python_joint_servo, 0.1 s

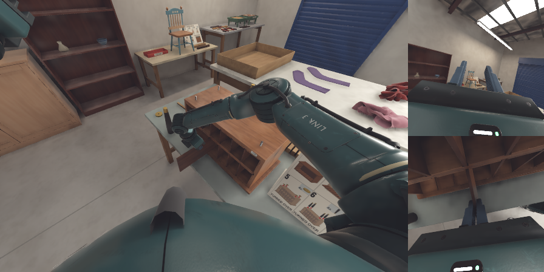R joints 86 3 -121 68 80 -74 133, 526 -70 119, 18 -33 -93, -87 -49 1, 5. L joints 71 68 -52 129 -11 -50 85, 521 260 667, 89 -9 46, -10 -100 0, 42. Torso joints 381. Base. Head -11 47. Camera 108 -15 648, 67 -12 -73, -18 -98 0
right.servo_j([1.495, 0.044, -2.117, 1.187, 1.391, -1.286, 2.319])
right.gripper.move(0.005)
left.servo_j([1.247, 1.186, -0.911, 2.245, -0.197, -0.866, 1.491])
left.gripper.move(0.042)
torso.move(0.381)
base.move(0.000, 0.000, 0.000)
head.move(-0.185, 0.824)

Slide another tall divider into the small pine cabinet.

right.servo_j([1.500, 0.081, -2.121, 1.187, 1.376, -1.279, 2.287])
right.gripper.move(0.000)
left.servo_j([1.247, 1.186, -0.911, 2.246, -0.196, -0.868, 1.490])
